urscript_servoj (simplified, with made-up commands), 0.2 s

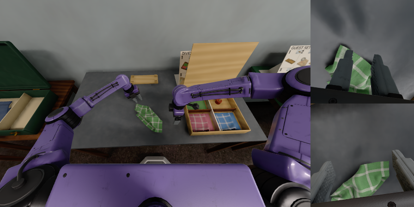R joints 112 37 53 120 -65 -72 6, 402 -120 131, 0 0 -100, -100 -1 0, 92. L joints 61 34 107 75 -73 -85 -103, 574 129 58, 1 -33 -94, 29 -90 32, 31. Torso joints 807. Base. Head 0 57. Camera 120 0 709, 54 0 -84, 0 -100 0
right: servoj([1.9572, 0.6388, 0.9227, 2.0957, -1.1363, -1.2569, 0.0973])
right: rq_move(7)
left: servoj([1.0565, 0.5893, 1.8697, 1.3089, -1.2806, -1.4837, -1.7963])
left: rq_move(171)
set_torso([0.807])
set_base([0.000, 0.000, 0.0000])
set_head([-0.0009, 1.0013])

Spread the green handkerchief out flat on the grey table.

right: servoj([1.9565, 0.6370, 0.9228, 2.0942, -1.1366, -1.2567, 0.0977])
left: servoj([1.0867, 0.7067, 1.8382, 1.5418, -1.3113, -1.5246, -1.4021])
left: rq_move(162)
set_base([0.000, 0.000, 0.0001])
set_head([-0.0009, 0.9998])
